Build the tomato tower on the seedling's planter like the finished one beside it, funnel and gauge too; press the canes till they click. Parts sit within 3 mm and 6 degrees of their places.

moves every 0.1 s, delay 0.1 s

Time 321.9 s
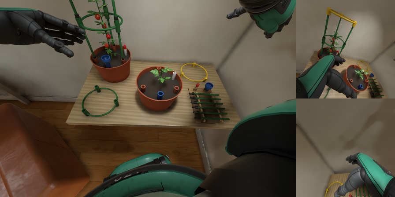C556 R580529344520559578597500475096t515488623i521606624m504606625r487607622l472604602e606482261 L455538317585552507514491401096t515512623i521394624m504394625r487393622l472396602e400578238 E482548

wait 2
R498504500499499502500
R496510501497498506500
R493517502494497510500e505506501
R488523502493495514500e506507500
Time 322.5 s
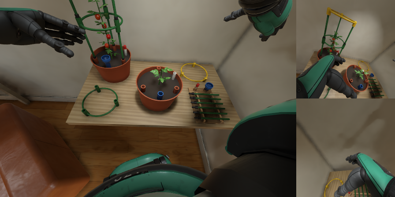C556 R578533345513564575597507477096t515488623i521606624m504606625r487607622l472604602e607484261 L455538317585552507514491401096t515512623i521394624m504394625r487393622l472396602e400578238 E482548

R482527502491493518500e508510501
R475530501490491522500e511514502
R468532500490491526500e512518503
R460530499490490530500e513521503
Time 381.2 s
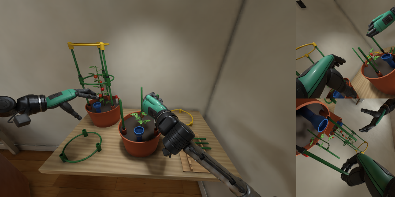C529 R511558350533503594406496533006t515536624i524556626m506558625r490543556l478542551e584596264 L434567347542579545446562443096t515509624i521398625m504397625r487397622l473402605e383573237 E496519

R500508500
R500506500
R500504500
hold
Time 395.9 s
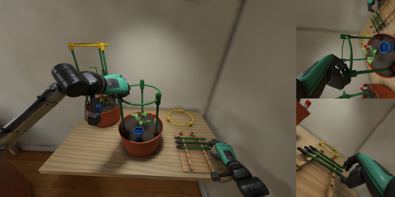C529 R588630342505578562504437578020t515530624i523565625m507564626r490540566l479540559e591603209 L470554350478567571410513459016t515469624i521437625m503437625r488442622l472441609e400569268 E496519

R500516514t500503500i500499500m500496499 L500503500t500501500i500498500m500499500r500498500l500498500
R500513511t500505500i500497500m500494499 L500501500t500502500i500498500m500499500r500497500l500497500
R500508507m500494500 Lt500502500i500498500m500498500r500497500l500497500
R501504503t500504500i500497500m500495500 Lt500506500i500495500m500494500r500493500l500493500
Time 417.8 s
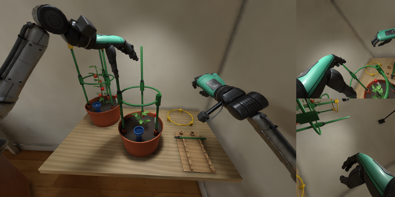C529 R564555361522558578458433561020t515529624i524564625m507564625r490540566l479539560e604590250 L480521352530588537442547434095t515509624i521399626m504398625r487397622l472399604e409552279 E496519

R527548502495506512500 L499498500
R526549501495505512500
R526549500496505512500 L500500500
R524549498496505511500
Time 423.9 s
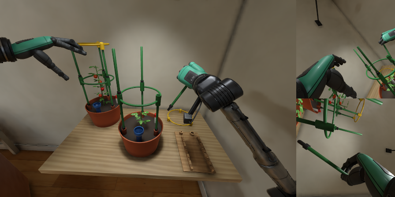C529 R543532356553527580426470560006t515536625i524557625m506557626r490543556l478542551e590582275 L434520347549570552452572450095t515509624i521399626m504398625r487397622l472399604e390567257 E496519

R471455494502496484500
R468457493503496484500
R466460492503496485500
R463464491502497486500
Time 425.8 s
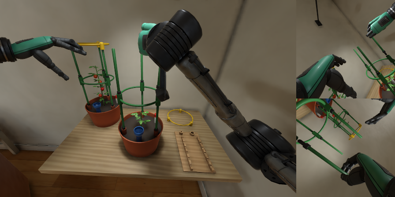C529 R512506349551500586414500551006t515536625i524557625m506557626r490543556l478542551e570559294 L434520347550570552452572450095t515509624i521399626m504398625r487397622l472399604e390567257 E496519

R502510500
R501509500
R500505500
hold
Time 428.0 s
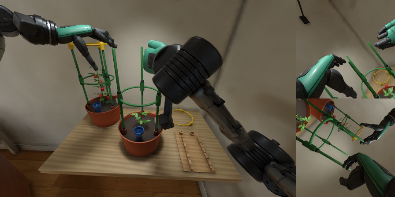C529 R521520337555514582418496556035t515522624i524572625m506572625r490540564l479539557e576570289 L467513352544578544445562445095t515509624i521399626m504398625r487397622l472399604e404555275 E496519

R537533520492505509500r500500501l500500502 L557498497497501504500
R533535525493504508500 L556499497497501503500
R530537528494504507500 L556500496497501503500
R527539529494503506500 L556502496497500503500
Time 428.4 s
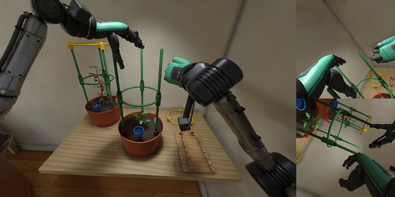C529 R536535346557531576422492562038t515520624i524573625m506573625r490540566l479539559e586579279 L492513351540583539440555442095t515509624i521399626m504398625r487397622l472399604e417549283 E496519

R524539529495503506500 L556504496497500503500
R522540529496503505500 L554508496497501503500
R521542529497502505500 L548512497497501503500e528491507
R520543529497502504500 L533518498498501502500e512495503
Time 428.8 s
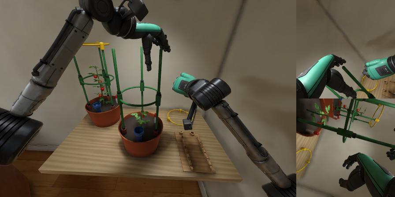C529 R547554359558541570426490567038t515520624i524573625m506573625r490540566l479539559e592585270 L516516349536587534437549440095t515509624i521399626m504398625r487397622l472399604e430544288 E496519

R519543528497502504500 L517522498e498499500
R518545527497501504500 L505525501500500500500
R518545525497501503500 L500523502
R518546523497501503500 L501520502
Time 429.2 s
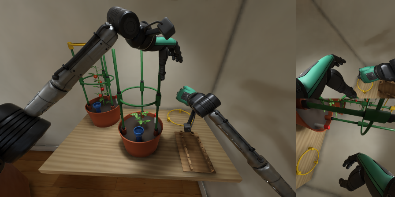C529 R556573372557548567428489569038t515520624i524573625m506573625r490540566l479539559e593589265 L523526349534588533436548440095t515509624i521399626m504398625r487397622l472399604e429546288 E496519

R518547523498501503500 L501518502
R519549523498501503500 L501518504
R519550523498501503500
R519550522498501503500 L500512506
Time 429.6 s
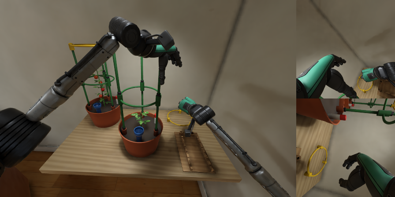C529 R564594382556553564430489571038t515520624i524573625m506573625r490540566l479539559e592592264 L522527349533588534435548441095t515509624i521399626m504398625r487397622l472399604e429546289 E496519

R519551520498501502500 L501506504
R518551518498501502500 L501496502
R518549517 L500486500
R517545517499500501500 L499483499
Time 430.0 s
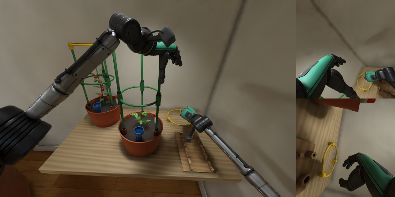C529 R572617389555557561432489572038t515520624i524573625m506573625r490540566l479539559e589594263 L523525349533589532435546440095t515509624i521399626m504398625r487397622l472399604e430544288 E496519

R514540515 L499486498
R509529512500500501500
R505519508
R502508504
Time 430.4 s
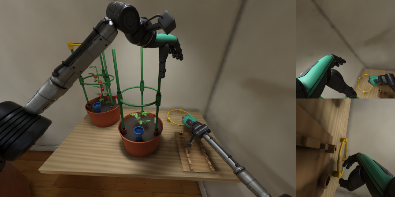C529 R578632395555558560432488573038t515520624i524573625m506573625r490540566l479539559e584593267 L522521349534588533436547440095t515509624i521399626m504398625r487397622l472399604e431543288 E496519

hold
L500499499
hold
hold
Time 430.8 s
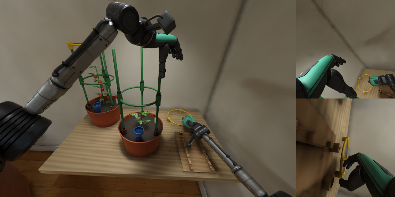C529 R578634395554558560432488573038t515520624i524573625m506573625r490540566l479539559e584593268 L522521349535588533436548440095t515509624i521399626m504398625r487397622l472399604e431543288 E496519

hold
R503502504
R506505508
R509509511
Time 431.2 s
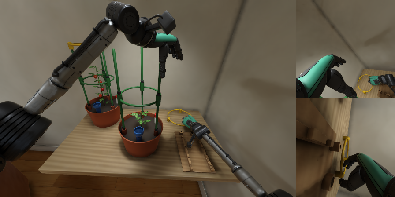C529 R580635397555558560432488573038t515520624i524573625m506573625r490540566l479539559e583592270 L522521349535588533436548440095t515509624i521399626m504398625r487397622l472399604e431543288 E496519

R511512513t500502500i500498500m500497500
R509510511t500505500i500495500m500495500
R506506506
R503502502t500504500i500495500m500495500
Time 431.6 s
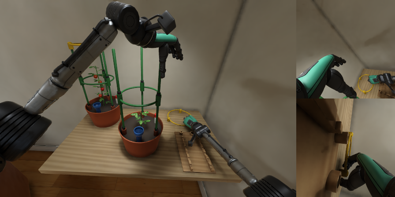C529 R583639401554558560432488573030t515524624i524569625m506569625r490540566l479539559e580588275 L522521349535588533436548440095t515509624i521399626m504398625r487397622l472399604e431543288 E496519

Rt500503500i500495500m500495500
Rt500503500i500495500m500495500
Rt500503500i500495500m500495500
Rt500504500i500495500m500495500
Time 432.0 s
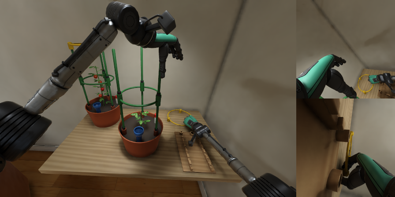C529 R584639402554558560432488573021t515527624i524563625m506564625r490540566l479539559e580588275 L522521349535588533436548440095t515509624i521399626m504398625r487397622l472399604e431543288 E496519

Rt500504500i500495500m500495500
Rt500499500i499495500m500500499 L499499500
Rt500503499i499499499m500498499 L494496501
R500500500t501509497i499497498m500496498r500500498l500501499 L486492503500500499500
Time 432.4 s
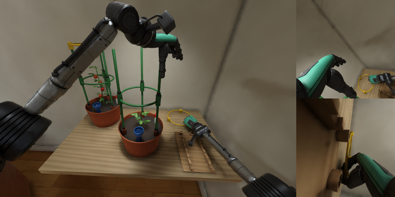C529 R583639402554558560432488573019t515527624i524560626m506562625r490540566l479539559e580588275 L521520349535588533436548440095t515509624i521399626m504398625r487397622l472399604e430543288 E496519

Rt501515496i499496498m500494498r500500497l501500497 L474488505501499498500
R499498500t502515496i499494498m499494497 L462486505502499498500
R499491500r500500497l501501497 L454486503503500498500
R499483499m499493497r500500497l501500498 L451487501503500497500e469504489
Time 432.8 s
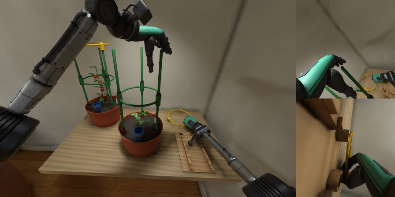C529 R583638402554558560432488573016t515530624i524561625m506561625r490540563l479539556e580588275 L507515351537586535438551441095t515509624i521399626m504398625r487397622l472399604e422544286 E496519

R499472498l500500498 L449487499503499497500
R497462496r500500497l500500498 L449488498503499497500
R491454492501499501500 L449490497503499496500
R486450488500498501500r500501497l500501498 L449492497504499495500
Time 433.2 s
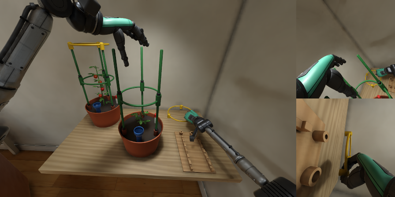C529 R581622400554558561432487572016t515530624i524561625m506561625r491540559l479540554e588587271 L485509351541582540442558443095t515509624i521399626m504398625r487397622l472399604e409547280 E496519

R486448486500497500500 L448494496505499495500
R487447486500497501500 L448498497504499496500
R490447486500497501500t501512497r499501499l500501499 L449503498504499496500
R492446487500496501500 L450509499504499496500
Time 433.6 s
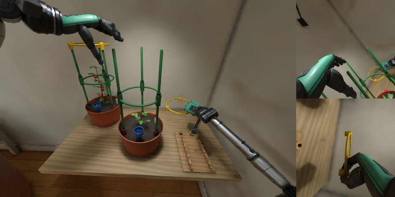C529 R576600394551558563429487569016t515530624i524561625m506561625r490541557l479540552e597583269 L462508350546576547447566446095t515509624i521399626m504398625r487397622l472399604e398553271 E496519

R493445489500496501500 L450515498503499496500
R494445489500497501500r500501499l500501499 L452519496503499497500
R495445489500497501500 L457521495502499498500e483516473
R496445489500497501500 L464520494502500498500e486513475
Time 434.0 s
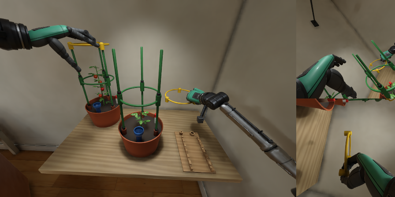C529 R573576389547559566425486565016t514530624i524560625m506561625r490542556l478542551e602576270 L442516349549571551451571449095t515509624i521399626m504398625r487397622l472399604e390562259 E496519

R496445489500497501500 L475515494
R495445489500497501500 L485510496
R493446489500497501500
R491446488 L499501500
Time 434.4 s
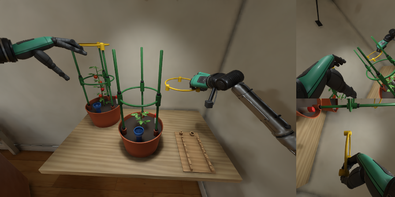C529 R570553384543559568423485562016t514530624i524560625m506561625r490542556l478542551e603567274 L434521347550569552452572450095t515509624i521399626m504398625r487397622l472399604e387565254 E496519

R488447487500498501500
R486448486500497501500t503513497r500501499
R483449485500497500500
R480450484500498500500
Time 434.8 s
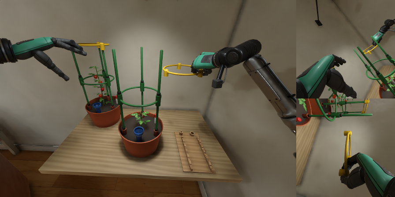C529 R564530378540560570420485559016t514530624i524560625m506561625r490543556l478542551e600558280 L434521347550570551452572450095t515509624i521399626m504398625r487397622l472399604e387565254 E496519

R476453483500498501500
R473455482500498501500
R470458481500498501500
R466461480500498501500
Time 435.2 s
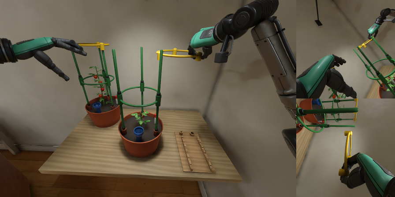C529 R552511370537560571419484556016t515530624i524560625m506561625r490543556l478542551e593548287 L434521347550570551452572450095t515509624i521399626m504398625r487397622l472399604e387565254 E496519

R463465478500498500500
R461468478500498500500
R458472478500498501500
R456475477500498501500
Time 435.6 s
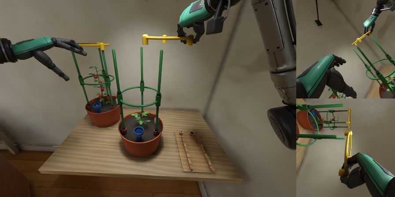C529 R535497361535561572417484554016t515530624i524560625m506561625r490543556l478542551e582537293 L434521347550570551452572450095t515509624i521399626m504398625r487397622l472399604e387565254 E496519

R454480476
R455485477501499500500
R462494481
R471501485500499501500
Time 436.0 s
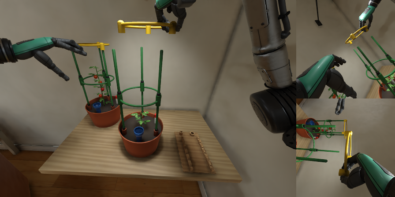C529 R516491351534560572416484552016t515530624i524560625m506561625r490543556l478542551e571530296 L434521347550570551452572450095t515509624i521399626m504398625r487397622l472399604e387565254 E496519

R484507492
R494509497e502503500
hold
R501501500
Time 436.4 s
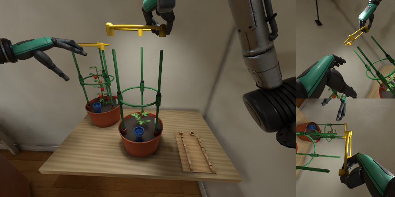C529 R512494349533561572416483552016t515530624i524560625m506561625r490543556l478542551e570530296 L434521347550570551452572450095t515509624i521399626m504398625r487397622l472399604e387565254 E496519

hold
hold
hold
hold
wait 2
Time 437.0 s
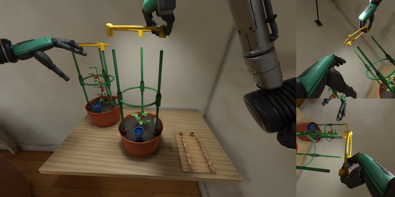C529 R512494349533561572416483552015t515530624i524560625m506561625r490543556l478542551e570531296 L434521347550570551452572450095t515509624i521399626m504398625r487397622l472399604e387565254 E496519

R500499499
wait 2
R500503500
R500509500499501500500
R500514501498501499500
R500516502498501499500
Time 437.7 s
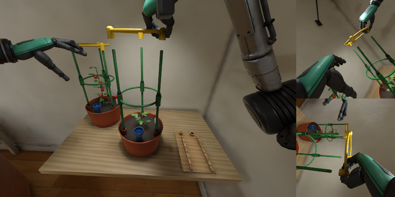C529 R512497349534562571416484553015t515530624i524560625m506561625r490543556l478542551e570533296 L434521347550570551452572450095t515509624i521399626m504398625r487397622l472399604e387565254 E496519

R500514501498501500500
R500510500499501500500
R500509500
R500509500
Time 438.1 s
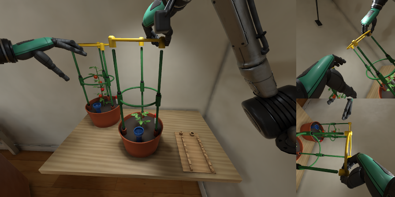C529 R512503350535563570417486554015t515530624i524560625m506561625r490543556l478542551e571536296 L434521347550570551452572450095t515509624i521399626m504398625r487397622l472399604e387565254 E496519

R500508499
R500507499
R501504500
hold
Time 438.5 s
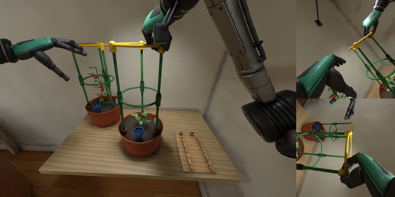C529 R512506350535563570417486554016t515530624i524560625m506561625r490543556l478542551e572538296 L434521347550570551452572450095t515509624i521399626m504398625r487397622l472399604e387565254 E496519

hold
hold
hold
R500504499t501507498i499497499m500497499
R500508499t499500500i500499500m500499500
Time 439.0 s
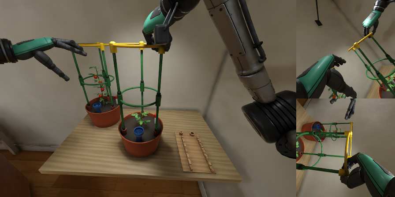C529 R512507350535563570417486554016t515530624i524561625m506561625r490543556l478542551e573538296 L434521347550570551452572450095t515509624i521399626m504398625r487397622l472399604e387565254 E496519

R500507500t500499500i500501500m500501500
R499502499t500498500i500502500m500501500
R497496495t501498500i500503500m500502500
R495491490t500498500i500503500m500503500
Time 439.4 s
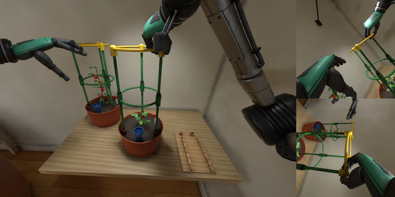C529 R511508349535563570417486554020t514527624i524563625m506563625r490543556l478542551e573539296 L434521347550570551452572450095t515509624i521399626m504398625r487397622l472399604e387565254 E496519

R494486486t501493500i500509500m500509500r500499504l500499503
R495483485499500501500t500494500m500509500
R501480487499500505500m500506500r500498507l501498506
R510480490498499509500t500499500r500499504l500499503
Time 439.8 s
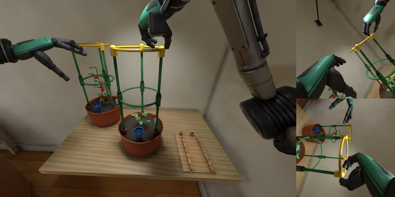C529 R510501343533564569418483554035t515521624i524571625m506572625r490541560l478541554e570535296 L434521347550570551452572450095t515509624i521399626m504398625r487397622l472399604e387565254 E496519

R520488488498498512500i500501500r500500502l500500503
R527499483497498513500r500500502l500500502
R528514478497498513500e535521491
R525526475497498513500e539529487
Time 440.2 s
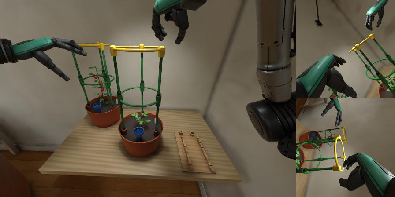C529 R519501336518571568420470552036t515521624i524572625m506572625r490541563l478540558e579540294 L434521347550570551452572450095t515509624i521399626m504398625r487397622l472399604e387565254 E496519

R519533475497499510500r500500502l500500501e531533486
R511532478498499507500e521532487
R506524484499499504500
R503514490499500502500r500499501l501499501
